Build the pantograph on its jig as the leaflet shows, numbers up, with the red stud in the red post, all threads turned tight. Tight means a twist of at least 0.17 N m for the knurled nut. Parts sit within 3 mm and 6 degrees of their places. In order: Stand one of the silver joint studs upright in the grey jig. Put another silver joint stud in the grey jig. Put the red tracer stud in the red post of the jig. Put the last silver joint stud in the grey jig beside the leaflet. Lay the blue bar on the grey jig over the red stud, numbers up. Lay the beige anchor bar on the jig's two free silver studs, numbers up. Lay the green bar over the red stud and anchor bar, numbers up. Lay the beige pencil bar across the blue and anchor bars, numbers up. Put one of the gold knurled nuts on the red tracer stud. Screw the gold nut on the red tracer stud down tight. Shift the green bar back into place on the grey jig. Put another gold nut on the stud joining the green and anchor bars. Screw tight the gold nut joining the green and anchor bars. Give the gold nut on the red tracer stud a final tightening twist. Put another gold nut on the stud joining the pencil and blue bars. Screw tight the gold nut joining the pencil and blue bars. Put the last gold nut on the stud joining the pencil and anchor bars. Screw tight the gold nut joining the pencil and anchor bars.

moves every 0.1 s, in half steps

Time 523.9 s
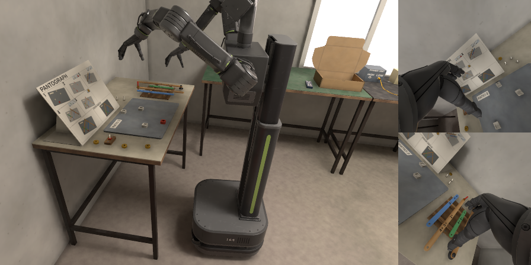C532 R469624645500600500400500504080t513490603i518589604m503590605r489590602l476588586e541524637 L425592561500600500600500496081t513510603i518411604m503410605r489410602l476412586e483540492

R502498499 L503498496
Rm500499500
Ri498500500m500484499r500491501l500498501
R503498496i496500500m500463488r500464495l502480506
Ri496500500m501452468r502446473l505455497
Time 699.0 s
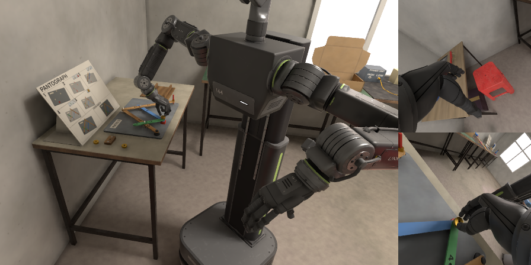C532 R462660552500600500599500514012t512527604i520552605m505552605r492534556l482533549e473558572 L542606341500600500598500519081t513510603i518411604m503410605r489410602l476412586e633575371

R501512497500440500500e463496479
R503512496499536498500
R504508498500608500500
R500508500500642500500
R498506501500654500500t501500500m501501502e536492519
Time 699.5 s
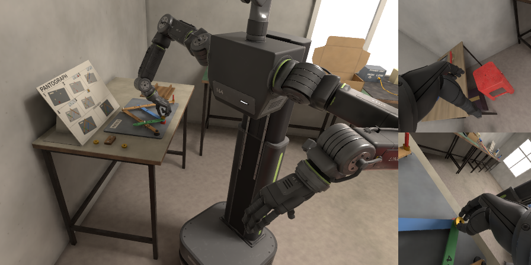C532 R462661551500600500599500510012t512526604i520552605m505550604r492534556l482533550e470556570 L543606341500600500598500519081t513510603i518411604m503410605r489410602l476412586e633574371

R497506499498658501500
R497506499499660503500
R498506501501660502500t502501500m500502502
R497506504500660500500m500503502e598502538
R498506505500660500500e640520544
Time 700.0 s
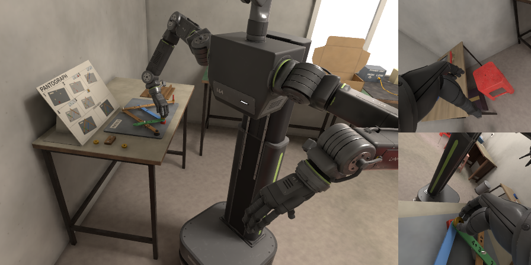C532 R462661551500600501554501416012t512526604i520552605m506550604r492534556l482533550e482554576 L543606341500600500598500519081t513510603i518411604m503410605r489410602l476412586e633574371

R500506504498660501500m500504502e675538541
R503506501498660501500m499503502
R504500498496660502500t499500500e656516510
R502494499498652501500m499502503e632502499
R500492500496612502500
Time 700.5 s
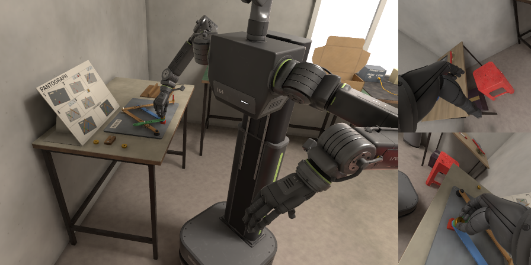C532 R462661551501600501449501414012t513527604i520552605m505552606r492534556l482533550e513557581 L543606341500600500598500519081t513510603i518411604m503410605r489410602l476412586e633574371

R498494501496564502500
hold
Rm501498498
hold
hold
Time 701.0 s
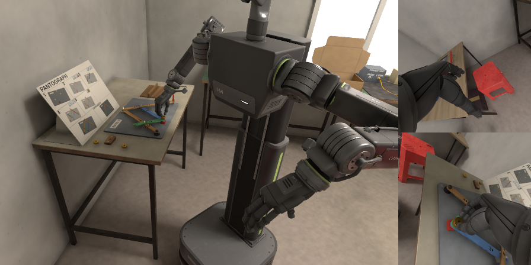C532 R462660551500600500427500431012t512527604i520552605m505552606r492534556l482533550e520557581 L543606341500600500598500519081t513510603i518411604m503410605r489410602l476412586e633574371

R499500498500450500500e481508503
R499500498500402500500
R500500500500364500500e426522506
R499500503500350500500
R499500503502344499500
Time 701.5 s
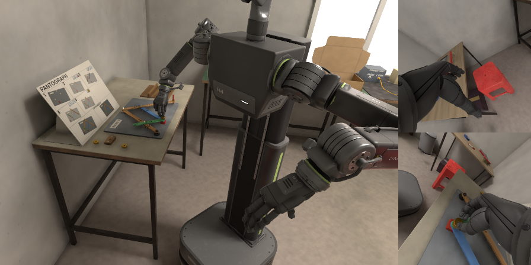C532 R462660551499600500482500402012t512527604i520552605m506552606r492534556l482533550e511561581 L543606341500600500598500519081t513510603i518411604m503410605r489410602l476412586e633574371

R498498501502342499500
R498498501501342497500
R498498501501342497500
R499498503501342497500e376484465
R498500501501342497500e381474458
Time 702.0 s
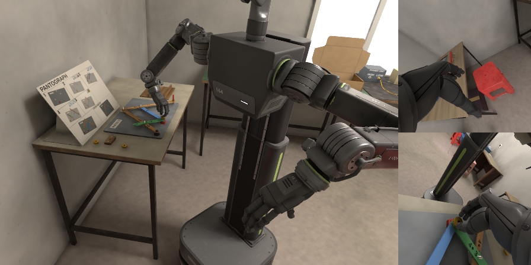C532 R462660551499600500580501440012t512527604i520552605m506552606r492534556l482533550e488561578 L542606341500600500598500519081t513510603i518411604m503410605r489410602l476412586e633574371

R502500499501342497500
R503502496501342497500e417486461
R503506496502342499500
R501510497502358499500e441498466
R501512497500440500500
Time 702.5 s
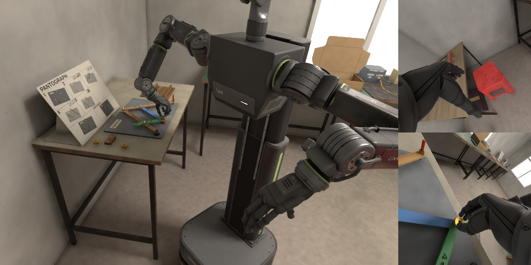C532 R462660551500600500594500535012t512527604i520552605m506552606r492534556l482533550e471558571 L542606341500600500598500519081t513510603i518411604m503410605r489410602l476412586e633575371

R501512497499536498500
R502508499500608500500
R499508498500642500500
R497508499500654500500e536494519
R497506499500658500500t501501500m499502501
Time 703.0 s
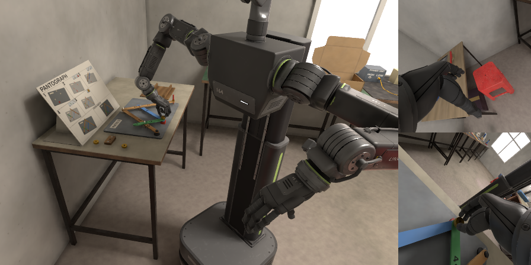C532 R462661551500600500599500488012t512526604i520552605m506550604r492534556l482533550e472556571 L543606341500600500598500519081t513510603i518411604m503410605r489410602l476412586e633574371

R498506501501660502500m499502502e565496531
R498506501499660503500
R499506503498660501500t502501500m500503502
R498506505498660501500e623512538
R497506504500658500500e656528536
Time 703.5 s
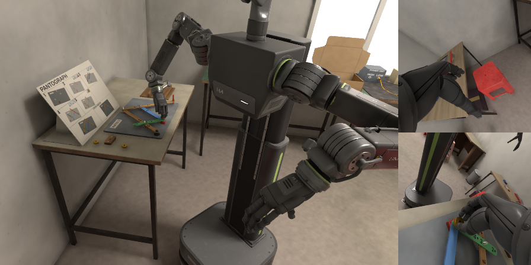C532 R462661551500600501534501406012t512527604i520552605m505551604r492534556l482533550e489555578 L543606341500600500598500519081t513510603i518411604m503410605r489410602l476412586e633574371

R500508500498660501500t502501500m500503502
R502506499498660501500t501500500e659524511
R503500501496644502500
R500496500496560500500t500501500m500503503e574514498
R498492501498466501500
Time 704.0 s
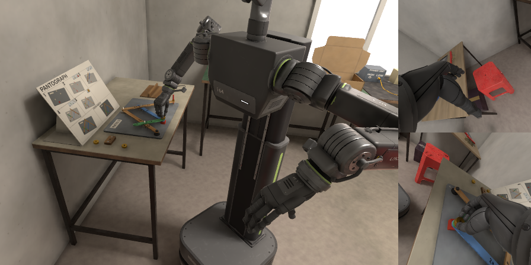C532 R462661551500600501441500419012t514527604i520552605m505552606r492534556l482533550e516558581 L543606341500600500598500519081t513510603i518411604m503410605r489410602l476412586e633574371

R497494499500394500500t499500500
R498496501500360500500m501500500e417520502
R499498503499348498500m500498498e384512497
R499498503499344498500
R498498501501342497500
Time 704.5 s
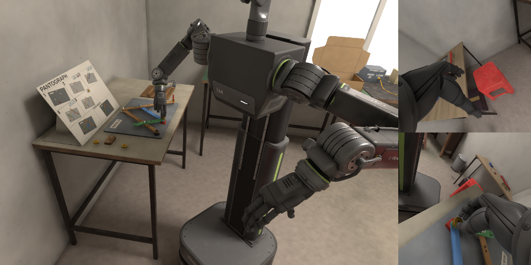C532 R462660551499600500526500403012t513527604i520552605m505552606r492534556l482533550e501561581 L542606341500600500598500519081t513510603i518411604m503410605r489410602l476412586e633574371

R500500500501342497500
R498498501502342499500e381484465
R500498500501342497500
R502500499501342497500e403482460
R501502497501342497500
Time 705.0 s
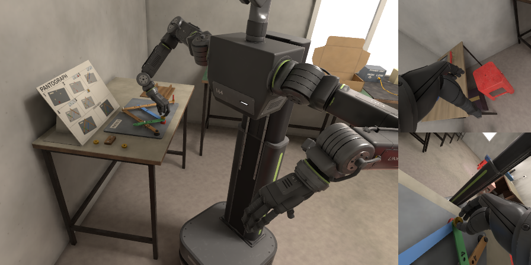C532 R462660551499600500598501481012t513527604i520552605m505552605r492534556l482533550e479559575 L542606341500600500598500519081t513510603i518411604m503410605r489410602l476412586e633575371

R501506497501342497500e431490465
R501510497502358499500e441494466
R501512497500442500500e460492476
R503512496500536500500
R502508499500608500500
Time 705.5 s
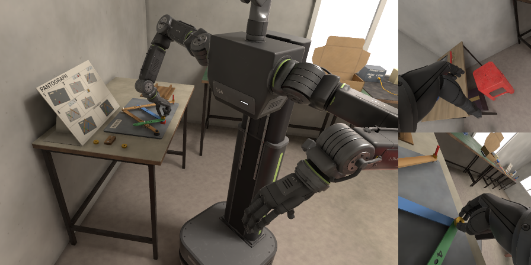C532 R462661551500600500589500546012t513527604i520552605m505551604r492534556l482533550e469557569 L542606340500600500598500519081t513510603i518411604m503410605r489410602l476412586e633574371

R500508500500642500500e523492513
R499506498500654500500e536492519
R499506498498658501500
R497506499498660501500m500502502
R498506501498660501500t501501500
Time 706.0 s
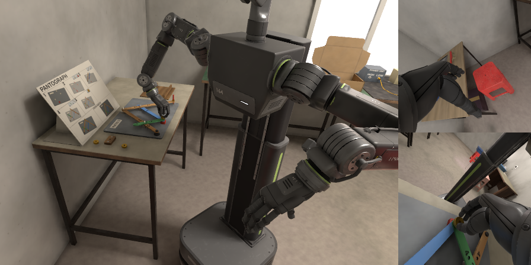C532 R462661551500600500590500457012t512526604i520552605m505550604r492534556l482533550e476555573 L543606341500600500598500519081t513510603i518411604m503410605r489410602l476412586e633575371

R497506504500660500500e595500537
R498506505500660500500t502501500m500503502e636520544
R500506504500660500500e673538542
R502508499498660501500t501500500
R504506498496660502500e659528511
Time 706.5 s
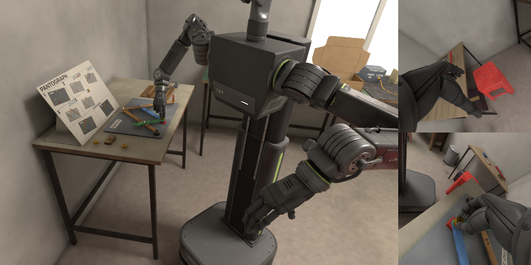C532 R462661551500600502501502400012t513527604i520552605m505552605r492534556l482533550e502557581 L543606340500600500598500519081t513510603i518411604m503410605r489410602l476412586e633575371

R502502499496644502500t499500500m501502502e625514500
R500496500498560501500e574514498
R498492501498466501500
R498494501500394500500m500501502e456524503
R499496503500360500500m499499500
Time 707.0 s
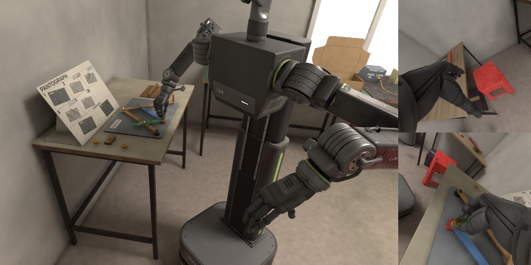C532 R462660551499600500463500407013t512527604i520552605m506554607r492534556l482533550e514560581 L543606341500600500598500519081t513510603i518411604m503410605r489410602l476412586e633575371

R499498503499348498500m499498499e384510497
R499498503499344498500
R498498501501342497500m500499499e366492480
R500500500501342497500
R499500498501342497500e382486467
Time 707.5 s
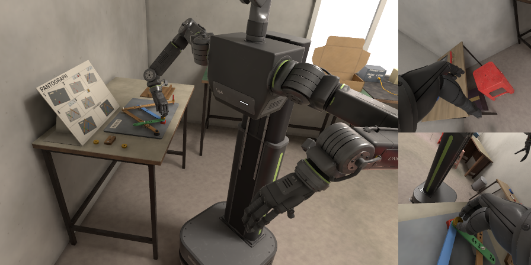C532 R462660551499600500565501424012t512527604i520552605m505552606r492534556l482533550e491561579 L542606341500600500598500519081t513510603i518411604m503410605r489410602l476412586e633575371

R499500498501342497500e393484463
R502500499501342497500e403484460
R502500499501342497500
R501500497502342499500e436488466
R501500497500350500500e446488468
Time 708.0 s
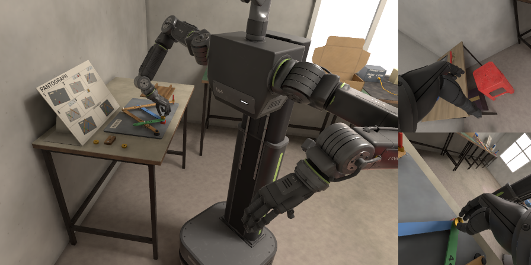C532 R462660552500600500597500525012t512527604i520552605m505552606r492534556l482533550e473558572 L542606341500600500598500519081t513510603i518411604m503410605r489410602l476412586e633574371

R502500495500392500500
R502500495499440498500
R503500496
hold
hold
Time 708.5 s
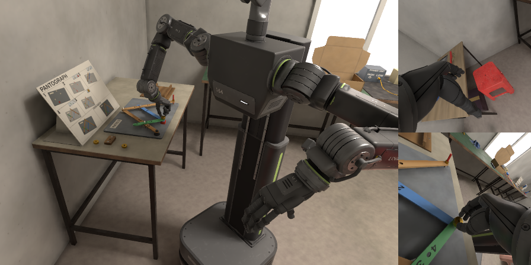C532 R462660551500600500575500567012t512527604i520552605m505552606r492534556l482533550e469557569 L542606341500600500598500519081t513510603i518411604m503410605r489410602l476412586e633574371

hold
R503508501500550500500
R503516501500598500500
R500514500500636500500
R498508501500650500500
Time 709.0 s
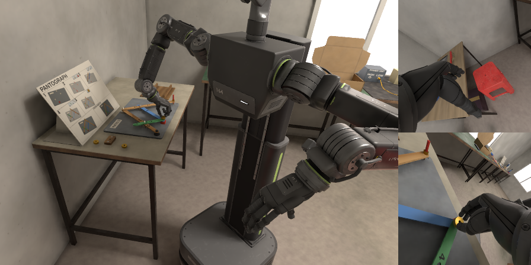C532 R462661551500600500595500531012t512527604i520552605m505551605r492534556l482533550e469557569 L543606341500600500598500519081t513510603i518411604m503410605r489410602l476412586e633574371

R497508499500656500500t501500500
R496506502500658500500e541488521
R496506502501658502500m500502501
R496506502501658502500
R496506505501658502500t502501500m500503502e599500539
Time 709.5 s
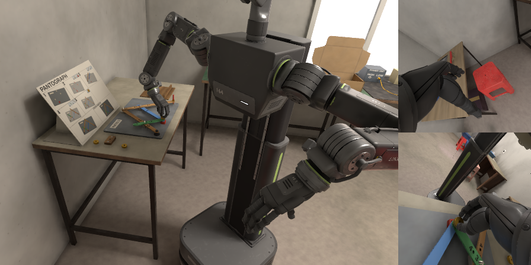C532 R462661551500600501571500429012t512526604i520552605m505550604r492534556l482533550e477554574 L543606341500600500598500519081t513510603i518411604m503410605r489410602l476412586e633575371

R498506505501660502500e642522548
R500506504498660501500e680540545
R504508500496660502500
R504506498496658502500t499500500e664528513
R502502499496642502500
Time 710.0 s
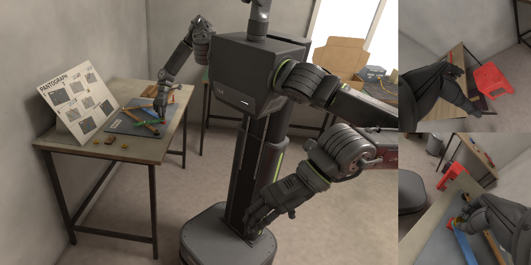C532 R462661551500600501468501405012t513527604i520552605m505552604r492534556l482533550e508557581 L543606341500600500598500519081t513510603i518411604m503410605r489410602l476412586e633574371

R500496500496560502500m500502502e574514498
R500492500498466501500m500501502
R498494501500392500500
R498496501500358500500m500499500
R499498503499348498500m500499499e389510497
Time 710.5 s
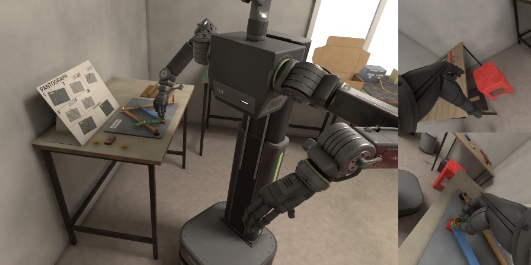C532 R462660551499600500483500402012t512527604i520552605m505553607r492534556l482533550e511561581 L543606341500600500598500519081t513510603i518411604m503410605r489410602l476412586e633574371

R499498503499344498500m500499499
R498498501501342497500
R500498500501342497500
R498498501502342499500e381486465
R500498500502342499500e387480459
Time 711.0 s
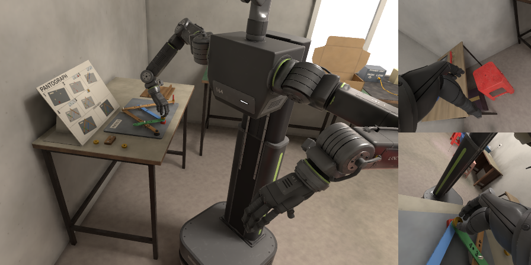C532 R462660551499600500580501440012t512527604i520552605m505552606r492534556l482533550e487561578 L542606341500600500598500519081t513510603i518411604m503410605r489410602l476412586e633574371

R502500499501340497500
R502502499501342497500e420490462
R502506499501342497500
R501510497502358499500e444494469
R501512497500440500500e462500477
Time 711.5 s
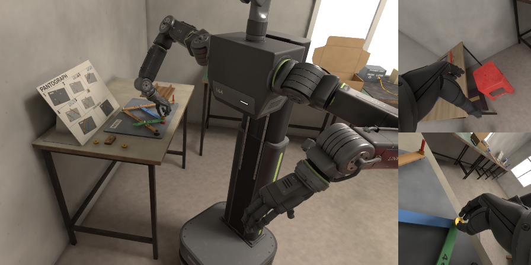C532 R462661552500600500590500543012t512527604i520552605m505552606r492534556l482533550e471558571 L542606341500600500598500519081t513510603i518411604m503410605r489410602l476412586e633574371

R503510496500534500500
R502508499500608500500
R499508498500642500500
R497508499498654501500
R497506499498658501500e545494523
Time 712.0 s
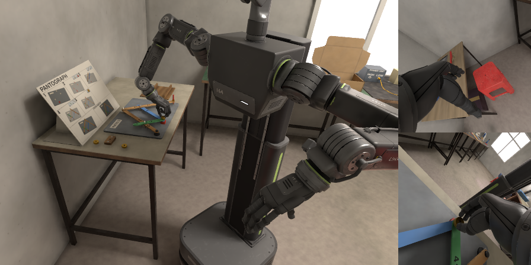C532 R462662551500600501599500488012t512526604i520552605m505550604r492534556l482533550e472556571 L543606341500600500598500519081t513510603i518411604m503410605r489410602l476412586e633574371

R496506502498658501500t501501500
R498506501498658501500e575494532
R496506502500658500500m500502502e595502537
R497506504500660500500e632516542
R499506503500660500500t501501500m500503502e670534540
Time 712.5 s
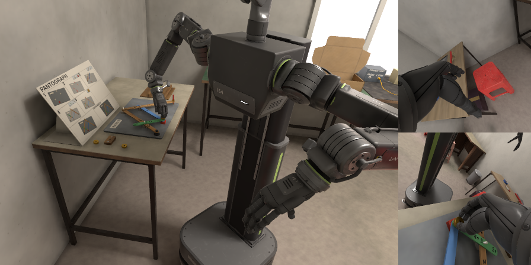C532 R462661551500600501534501406012t512527604i520552605m505551605r492534556l482533550e488555578 L543606341500600500598500519081t513510603i518411604m503410605r489410602l476412586e633574371

R501508502498660501500
R502506499498660501500m499502502e659524511
R502502499498644501500
R500496500496560502500t500499500e574512498
R500492500498466501500
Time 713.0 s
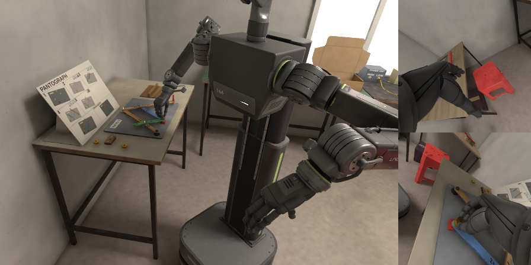C532 R462661551500600501441501419012t513527604i520552605m505552606r492534556l482533550e515558581 L543606341500600500598500519081t513510603i518411604m503410605r489410602l476412586e633575371

R498494501498392501500
R499496503500360500500m501500500
R499498503500348500500m501498499e389510497
R499498503502344499500
R498498501501342497500
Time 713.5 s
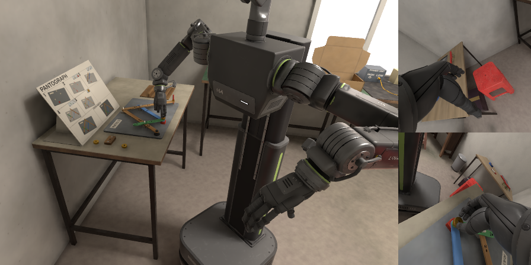C532 R462660551499600500526501403013t513527604i520552605m505552606r492534556l482533550e501561581 L543606341500600500598500519081t513510603i518411604m503410605r489410602l476412586e633574371

R500500500501342497500
R500498500501342497500e379486466 Le500502500
R500498500501342497500
R502500499501342497500e403482460
R501502497501342497500e413486458
